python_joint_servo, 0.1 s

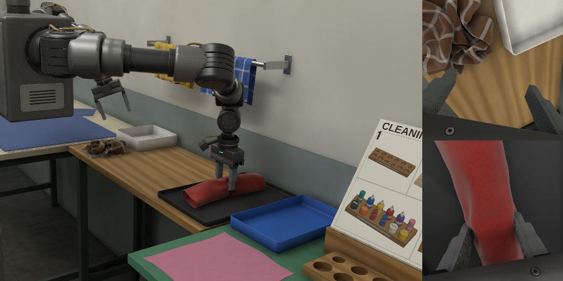R joints 90 39 -118 86 -63 2 137, 550 -355 47, 0 0 -100, 0 100 0, 51. L joints 104 47 -116 127 -53 -13 43, 475 230 161, 25 -26 -93, 80 -48 35, 90. Torso joints 745. Base. Camera -409 -1453 598, 61 75 -27, 78 -62 5
right.servo_j([1.579, 0.685, -2.056, 1.494, -1.092, 0.040, 2.389])
right.gripper.move(0.051)
left.servo_j([1.812, 0.821, -2.032, 2.213, -0.920, -0.221, 0.747])
left.gripper.move(0.090)
torso.move(0.745)
base.move(0.000, 0.000, 0.000)

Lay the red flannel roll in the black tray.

right.servo_j([1.562, 0.664, -2.054, 1.494, -1.081, 0.026, 2.409])
right.gripper.move(0.045)
left.servo_j([1.812, 0.822, -2.032, 2.214, -0.920, -0.221, 0.747])
